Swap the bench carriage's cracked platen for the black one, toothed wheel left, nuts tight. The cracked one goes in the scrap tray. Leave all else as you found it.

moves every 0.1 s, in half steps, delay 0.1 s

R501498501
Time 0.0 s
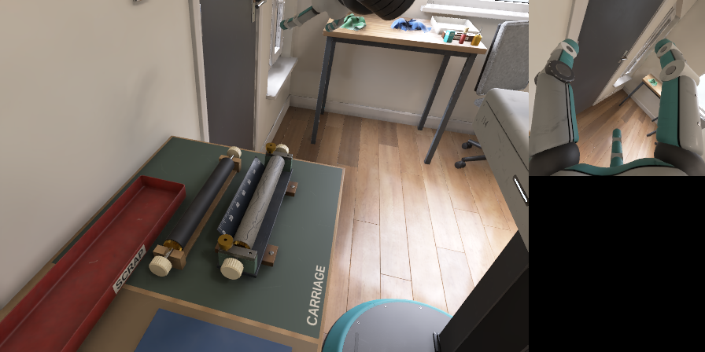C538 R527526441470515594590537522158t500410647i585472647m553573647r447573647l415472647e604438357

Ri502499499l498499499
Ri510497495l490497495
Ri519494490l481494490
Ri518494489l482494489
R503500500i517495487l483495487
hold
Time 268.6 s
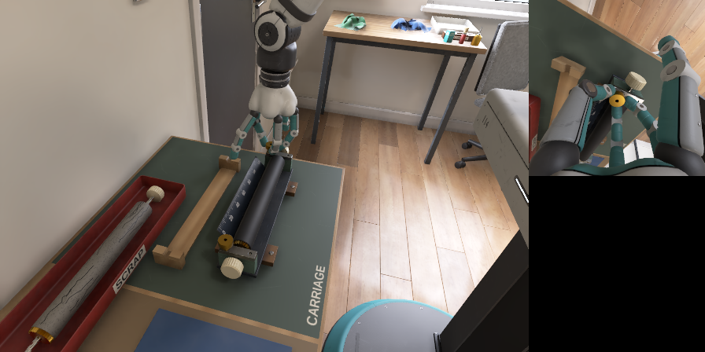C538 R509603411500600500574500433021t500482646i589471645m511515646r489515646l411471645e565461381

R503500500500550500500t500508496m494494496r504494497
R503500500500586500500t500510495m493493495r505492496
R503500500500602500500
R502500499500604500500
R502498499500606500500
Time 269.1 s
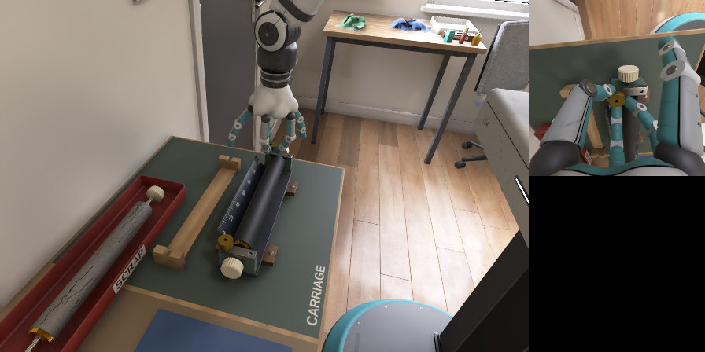C538 R509603411500600500509500400020t500482646i589471645m511515646r489514646l411471645e565461381

R502498499500606500500
R502500499500606500500
R502500499500606500500
R502498499500604500500
R502498499500604500500
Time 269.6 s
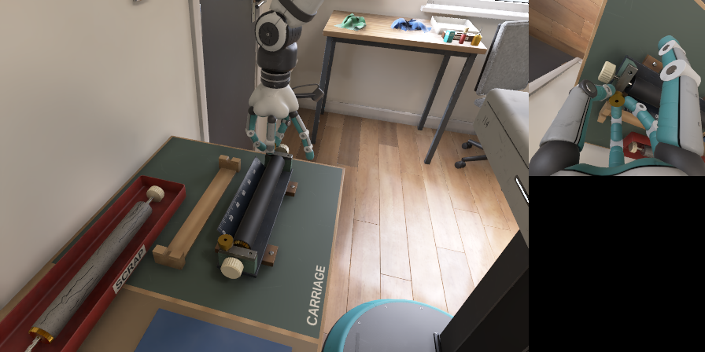C538 R509603411500600500428500431020t500482646i589471645m510514645r489514646l411471645e565461381

R501500502500606500500
R501500502500606500500
R502498499500606500500
R502498499500606500500
R501500502500604500500
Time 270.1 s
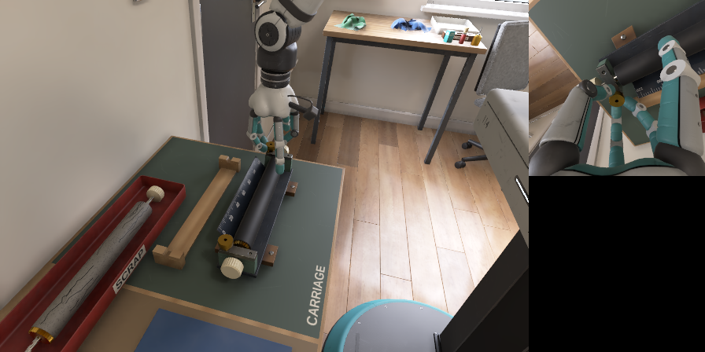C538 R509603411500600500405500532020t500482646i589471645m510515646r489514646l411471645e565460380

R501500502500604500500
R502498499500606500500
R502498499500606500500
R503498500501606502500m495493495r506493495
R503498500501606502500
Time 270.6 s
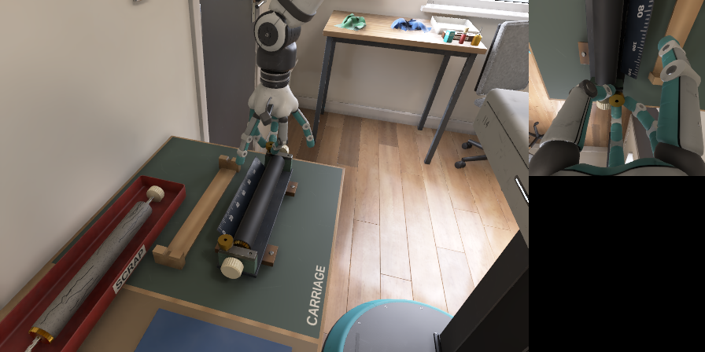C538 R509603411501600500465500594020t500482646i589471645m510515646r489514647l411471645e565461381

R502498499500604500500
R500498500500604500500
R501498502500604500500
R501498502501606502500
R501498502501606502500
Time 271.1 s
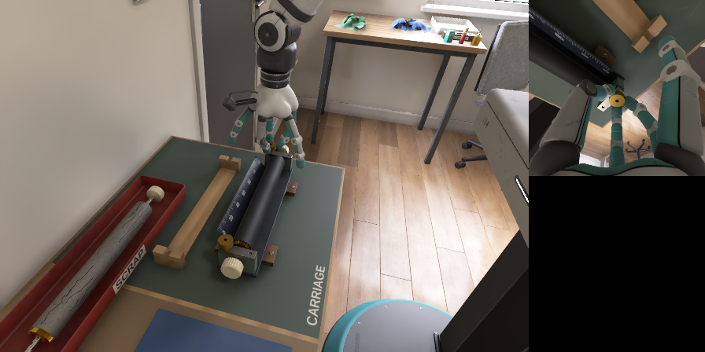C538 R509603411500600500566500575020t500483646i589471645m511514645r489515646l411471645e565461381

R503498500500604500500
R503498500500606500500t500508496m495494496r505494496
R503498500500606500500t500504498m498497498r502497498
R503498500500604500500t500499500m500501500r499500500
R503498500500578500500
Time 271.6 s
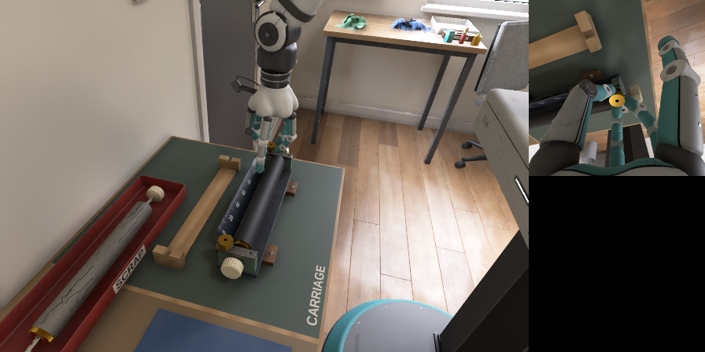C538 R509603411500600500600500496021t500482647i589471645m512515645r489515646l411471645e565461381

R503498500500536500500m500501500r499501500
Rt500500499
Rt500499500m501502500r499502500
R502500499t500497500m502503500r498503500
R502500499500472500500m502502500r499502500
R500498500500430500500t500497500i506498497m501501500l494498497
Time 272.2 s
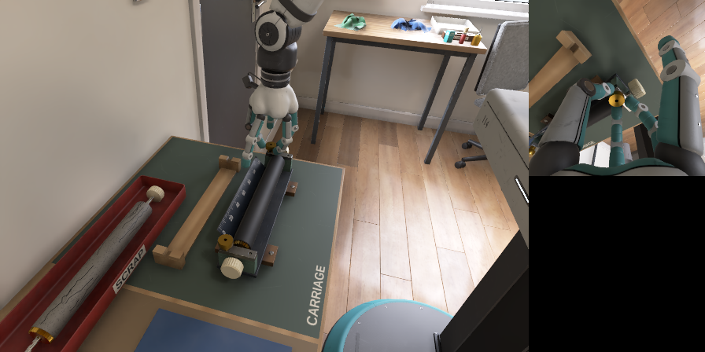C538 R510603411500600500596500473028t500478647i589471645m513518646r487518646l411471645e565461381

R501498502500402500500i513496492l488496493
R503498500500394500500i516495489m500501501r499501500l487496492
R503498500500394500500i513496491l487496492
R502498499498394501500i511496491l490497493
R502498499498394501500i508497494l491498493
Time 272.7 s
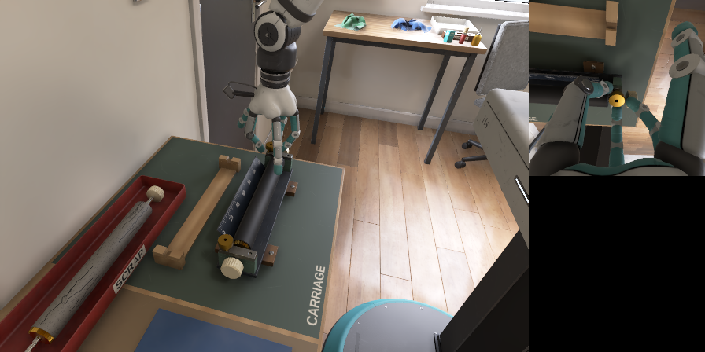C538 R509603411501600500586499552031t500476647i604466636m514519646r486519646l397466637e565461381

R503498500500394500500l495499496
R503498500500394500500l496499496
R503500500500394500500l497499497
R501500502500394500500l498499498
R500498500498394501500
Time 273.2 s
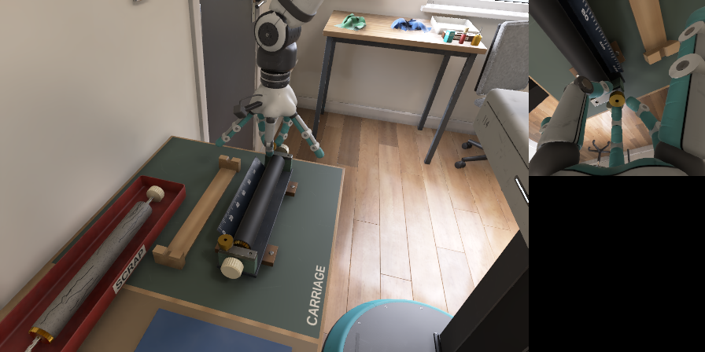C538 R510603411500600500503500600032t500476647i613463629m514519647r486519646l389464630e565461381

R502498499498394501500
R503498500500394500500
R503498500500394500500
R501498502500394500500
R503498500500394500500
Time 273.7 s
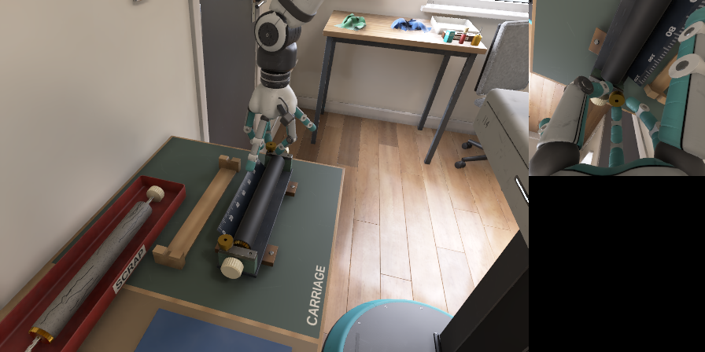C538 R509603411500600500418500557032t500476647i612463630m514519647r486519646l387463629e565461381

R502498499500394500500
R502498499500394500500
R501498502500394500500
R503500500500396500500
R503500500500396500500
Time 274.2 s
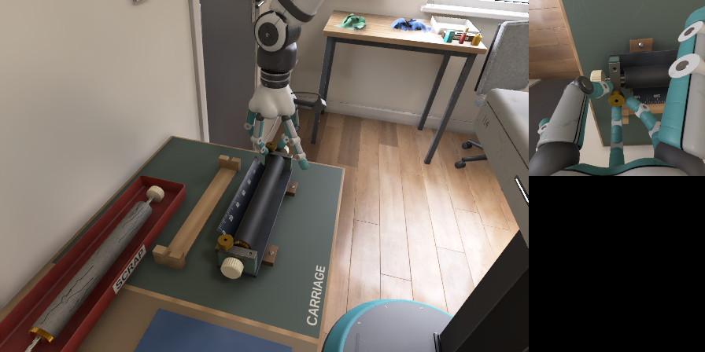C538 R509603411500600500408500462032t500476647i612463630m514519647r486519646l387463629e565461381

R502498499498394501500
R500498500498394501500
R503498500500394500500
R503498500500394500500
R502498499501394502500
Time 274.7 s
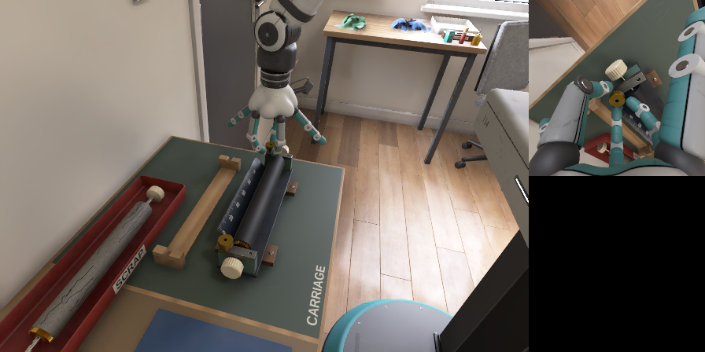C538 R509603411500600500481500402032t500476647i612463630m514519647r486519646l387463629e565461381

R503498500501394502500t500503500m498498500r502498500
R503498500500394500500t500505500m497496500r503497500
R501498502500408500500t500505500m497496500r503496500
R500500500500448500500t500504500m497496500r503496500
R502498499500486500500t500503499m499498499r501498499l501500501
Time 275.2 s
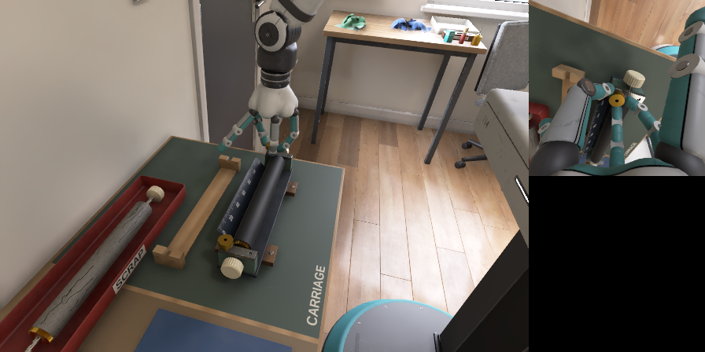C538 R509603412500600500573500432023t500481647i612463630m512516647r488516647l387463629e565461381

R503498500500504500500t500506496i498501502m497495496r503496497l503501503
R503500500500522500500t500509494i494502505m495493495r504495496l506502505
R503498500500558500500t500509495i492503506l507502506
R502496499500590500500t500509496i494502505r504494497l506502505
R502498499500604500500t500509495i494502505m494494496l506502505
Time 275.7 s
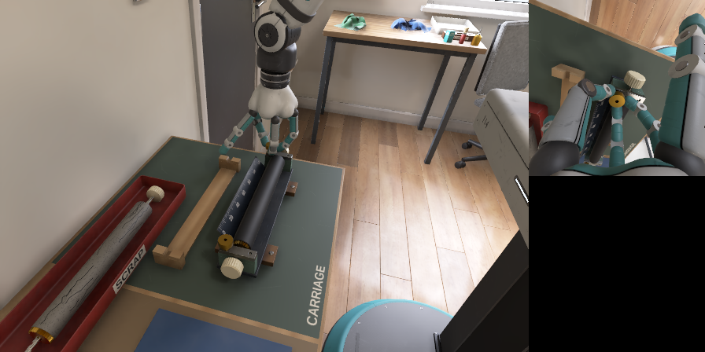C538 R509603412500600500552500414021t500482646i605466635m512514646r489515646l393465635e565461381

R502498499500606500500t500510495i494502504m493494496l506502505
R502496499500606500500i494502504l506502504
R502496499500606500500i494502504r504494496l503501502
R502498499501606502500i493502504
R502498499501604502500
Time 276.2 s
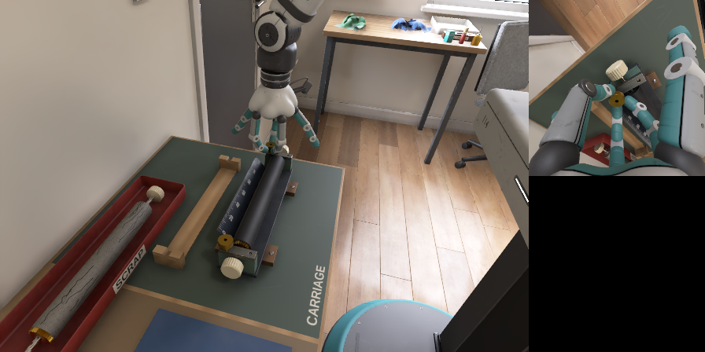C538 R509603411500600500466500406020t500482646i598468641m511514646r490515646l403468642e565461381

R500496500500604500500
R500496500500606500500i497501501
R500498500500606500500
R501496502500606500500i497501501
R501496502500606500500
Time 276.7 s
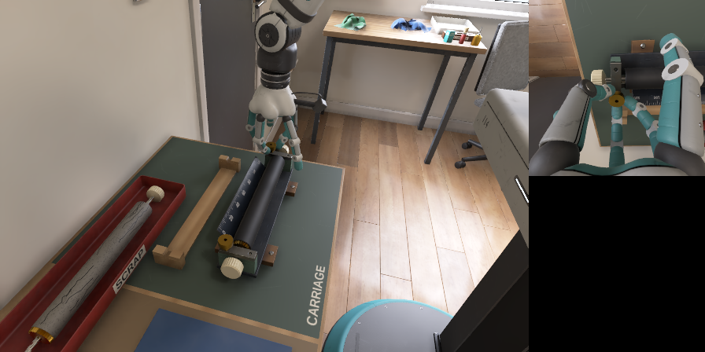C538 R509603411500600500403500477020t500482646i591470644m511514646r490515645l403468642e565461381

R502498499500604500500
R502496499500604500500
R503496500501606502500
R501498502501606502500
R501496502500604500500
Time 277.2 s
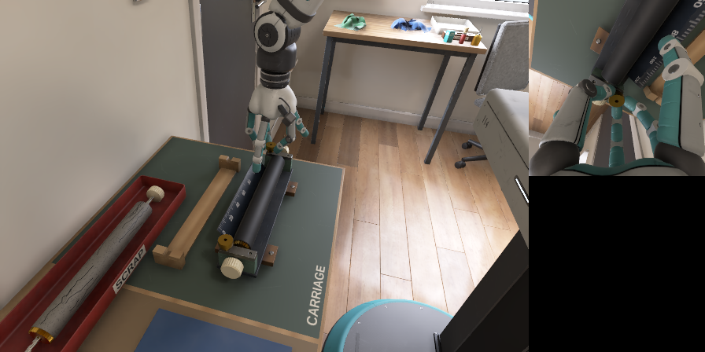C538 R509603411500600500434500575020t500483646i589471645m511514646r489515646l403468642e565461380

R503496500498604501500
R503498500500606500500
R503496500500606500500
R503496500500606500500
R503496500500606500500
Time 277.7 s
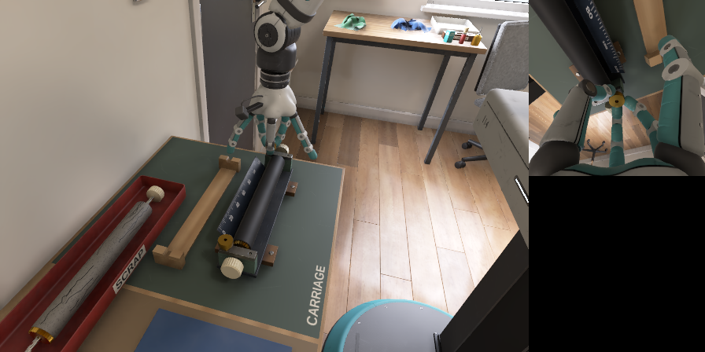C538 R509603411500600500517500599020t500483646i589471645m511514646r489515646l403468642e565461381

R503498500500604500500
R503496500500604500500
R503496500500606500500m492495496r504493497
R503498500500606500500t500508496m494496496r503494497
R502496499502606499500t500503499m498498499r501498499l499500499
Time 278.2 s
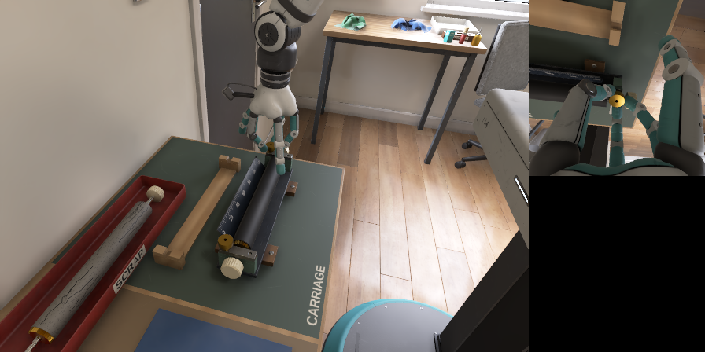C538 R509603412500600499595500531020t500483646i589471645m511515646r489515646l403468642e565461381

R502496499502602499500t500499500m501500500r501500500l499500500
R502498499500570500500r500501500
Rt500499499m500501499l498499499
R503498500r499501499
R503498500500500500500t500497500i503499499m501503500r498502500l498499499
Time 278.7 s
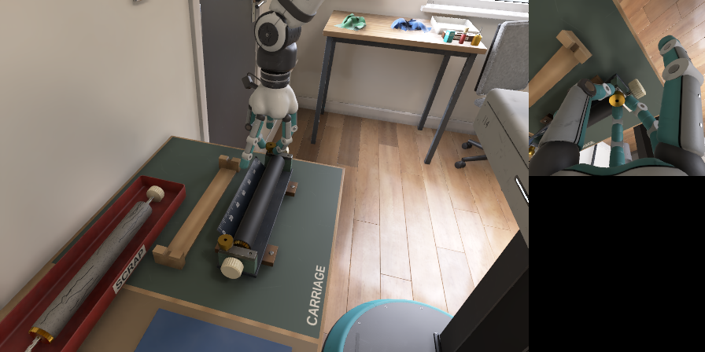C538 R509603411500600500596500471024t500481646i589471645m512516646r489517646l403468642e565461381

Rt500497500m502503500
R502498499500498500500i506498497l496499497
R502498499501464502500t500498500i512496492r499501500l492498494
R501498502501422502500i513496492l489497491
R503498500500400500500t500499501i512496491m500501501r499501501
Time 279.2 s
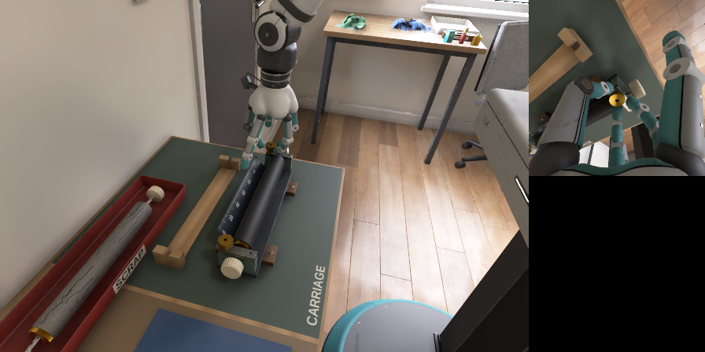C538 R509603411500600500598500481030t500477646i596469641m514519646r487518646l399467639e565460381

R503498500500394500500i510497492l492497494
R502498499500394500500i507498494
R500498500500394500500l497499497
R501498502500394500500
R503500500500394500500l498499498
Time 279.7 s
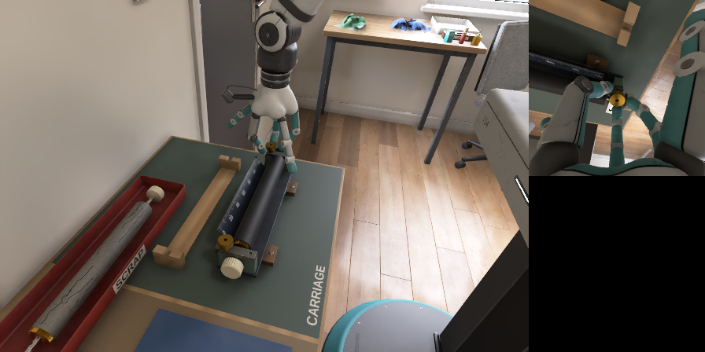C538 R509603411500600500571500570032t500476647i611464630m514520647r486520647l388464630e565460380

R503500500500394500500
R503498500500394500500i501500499
R503498500500394500500l499500499
R502498499500394500500
R500498500499394498500
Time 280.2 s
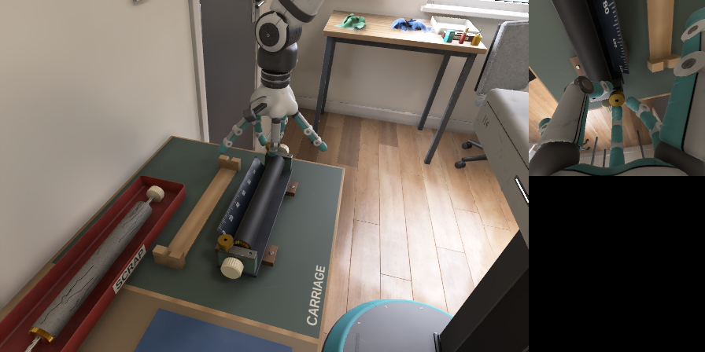C538 R510603411500600500479500598032t500476647i612464629m514520647r486520647l387463629e565460380

R501498502499394498500
R503500500500394500500
R503498500500394500500
R502498499500394500500
R502498499498394501500
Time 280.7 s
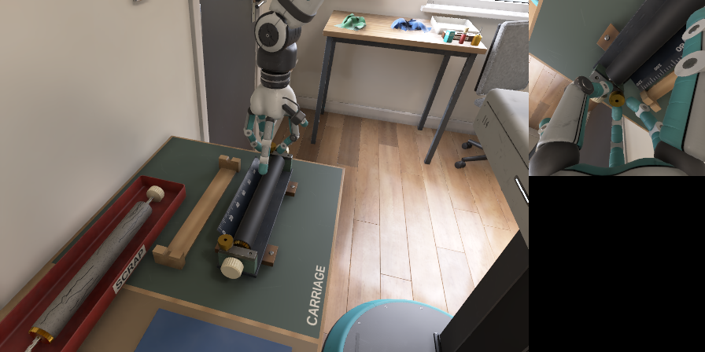C538 R509603411500600500407500536032t500476647i613464629m514520647r486520647l387463629e565461381

R503498500500394500500
R503498500500394500500
R502498499500394500500
R500498500500394500500
R501498502500394500500
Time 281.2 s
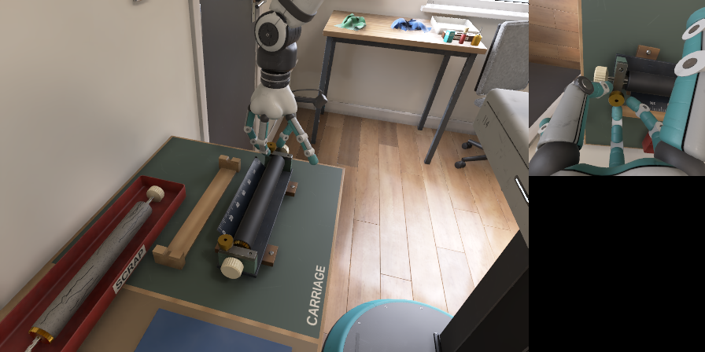C538 R509603411500600500425500433032t500476647i613464629m514520647r486520647l387463629e565461381

R503500500500394500500
R503500500500394500500
R502498499500394500500
R502498499498394501500
R503498500498394501500t500504500m498496500r502496500
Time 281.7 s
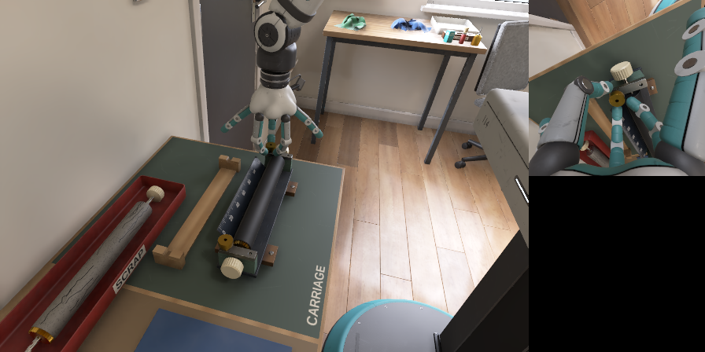C538 R509603411500600500516500401032t500476647i613464629m514520647r486520647l387463629e565461381

R503498500500394500500t500506500m497495500r503495500
R503498500501416502500t500506500m497495500r503495500
R503498500500458500500t500503499i500500501m498497499r502497499
R503498500500492500500t500505497i497501503m497496497r503496497l503501503
R500498500500506500500t500509494i494502505m495493495r505493495l506502505
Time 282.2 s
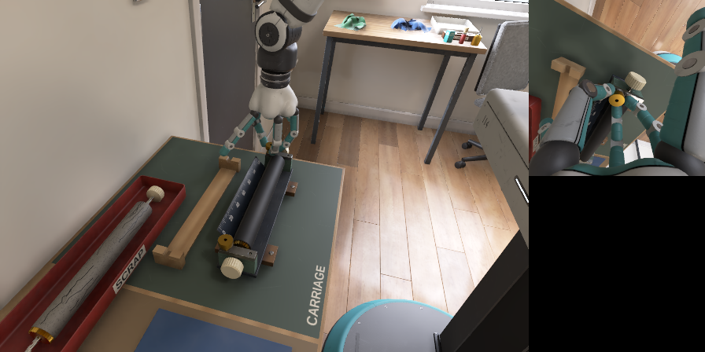C538 R510603411500600500574500433022t500481647i613464629m511516647r488515647l387463629e565461381

R500498500500528500500t500510495i492502507l506502505
R502498499500566500500t500510495i494502505r505493496l506502505
R503496500501594502500t500509495i496501503m495494496l506502505
R503496500501604502500i496501502l506502505
R502498499500606500500i497501502l506502504
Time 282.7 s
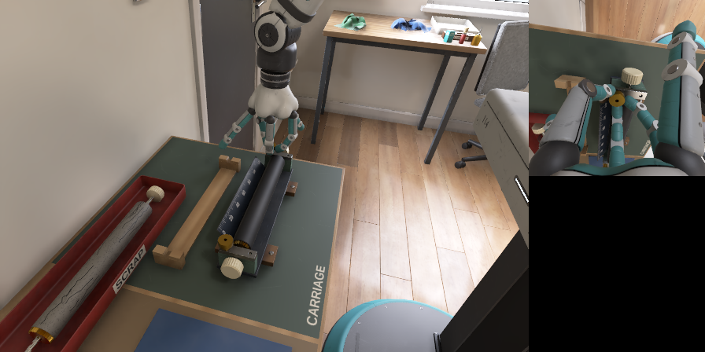C538 R509603411500600500539500408020t500482646i603467638m511514646r490515646l395466636e565461381

R502498499500606500500i497501502
R503496500500606500500i494502503l503501502
R503496500500606500500i496501503l505501503
R503498500500606500500i496501502
R502498499500604500500
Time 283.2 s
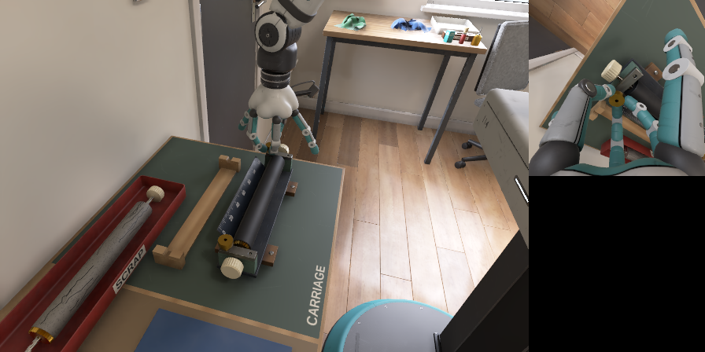C538 R509603411500600500444500417020t500482646i596469642m511514646r490515646l402468641e565461381

R502496499500604500500i500500499r504492495l502501501
R503496500500606500500i498501501
R503496500500606500500i497501502
R503496500500606500500i496501502l501501501
R502496499500604500500
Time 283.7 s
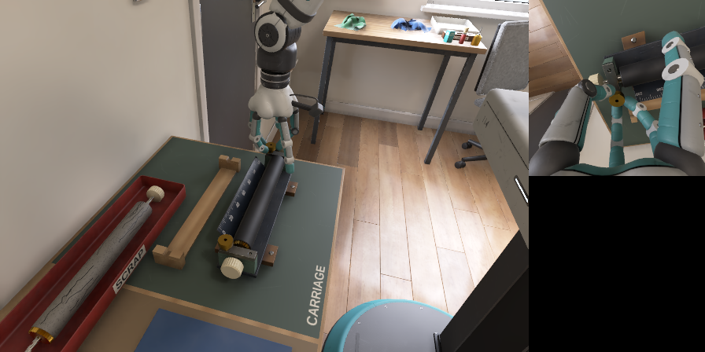C538 R509603411500600500400500500020t500482646i593470644m511514646r490515646l407470644e565461381

R502496499500604500500
R503496500501606502500i499501500l499500499
R503496500501606502500
R502496499500606500500
R500496500500606500500m494494496r503492496l502500501
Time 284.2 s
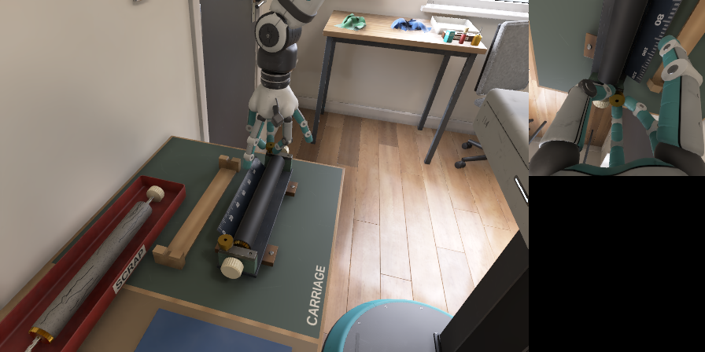C538 R509603411500600500454500589020t500482646i589471645m511514646r490515646l407470643e565461381

R501496502500604500500
R503496500500604500500
R503496500500606500500
R502496499501606502500
R502496499501606502500
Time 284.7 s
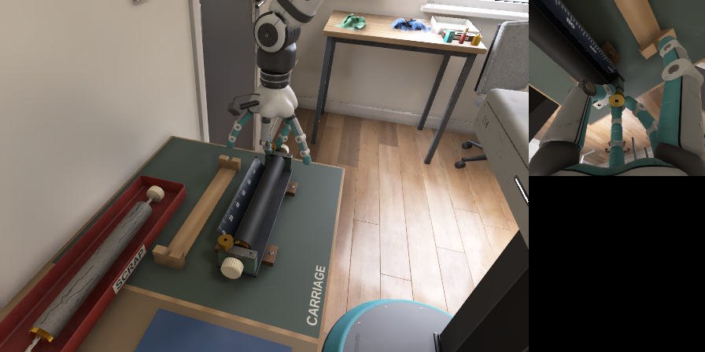C538 R509603411501600500540500592020t500482646i589471645m511515646r489514646l409470645e565461381

R502496499500604500500
R503496500500604500500
R503496500500606500500t500506497m497496497r503494497
R502496499500606500500t500502499m499499499r501498499
R502496499500598500500t500499500m500501500r500501500
